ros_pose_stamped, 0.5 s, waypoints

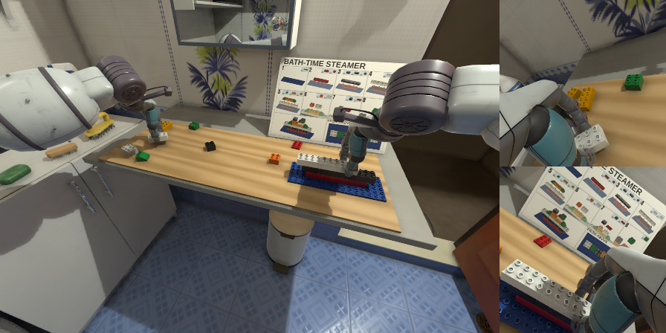R 726 -163 73, 5 0 -100, 99 -12 5, 25, tips 21 34 153, 34 79 154, 9 79 154. L 814 474 49, 5 3 -100, -83 -55 -5, 25, tips 22 -35 153, 34 -80 155, 9 -81 154. Base. Head 11 38. Camera 260 17 390, 78 16 -61, 20 -98 0
right_pose: {position: {x: 0.7261, y: -0.1630, z: 0.0733}, orientation: {x: 0.749, y: 0.662, z: 0.017, w: 0.017}}
right_gripper: {position: 0.0249}
right_thumb: {thumb_x: 0.0210, thumb_y: 0.0339, thumb_z: 0.1526}
right_index: {index_x: 0.0339, index_y: 0.0790, index_z: 0.1540}
right_middle: {middle_x: 0.0092, middle_y: 0.0793, middle_z: 0.1538}
left_pose: {position: {x: 0.8143, y: 0.4744, z: 0.0491}, orientation: {x: -0.881, y: 0.473, z: -0.014, w: 0.023}}
left_gripper: {position: 0.0251}
left_thumb: {thumb_x: 0.0217, thumb_y: -0.0347, thumb_z: 0.1530}
left_index: {index_x: 0.0337, index_y: -0.0799, index_z: 0.1549}
left_middle: {middle_x: 0.0087, middle_y: -0.0806, middle_z: 0.1542}
base: {forward: 0.0000, left: 0.0000, turn_left: 0.000}
head: {pan: 0.198, tilt: 0.660}

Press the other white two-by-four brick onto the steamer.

right_pose: {position: {x: 0.7260, y: -0.1633, z: 0.0742}, orientation: {x: 0.748, y: 0.663, z: 0.013, w: 0.015}}
right_gripper: {position: 0.0272}
right_thumb: {thumb_x: 0.0211, thumb_y: 0.0330, thumb_z: 0.1526}
right_index: {index_x: 0.0339, index_y: 0.0805, index_z: 0.1539}
right_middle: {middle_x: 0.0095, middle_y: 0.0811, middle_z: 0.1541}
left_pose: {position: {x: 0.8042, y: 0.3889, z: 0.0656}, orientation: {x: -0.860, y: 0.509, z: -0.013, w: 0.020}}
left_gripper: {position: 0.0101}
left_thumb: {thumb_x: 0.0254, thumb_y: -0.0694, thumb_z: 0.1397}
left_index: {index_x: 0.0311, index_y: -0.0606, index_z: 0.1487}
left_middle: {middle_x: 0.0079, middle_y: -0.0643, middle_z: 0.1474}
base: {forward: 0.0001, left: 0.0001, turn_left: 0.000}
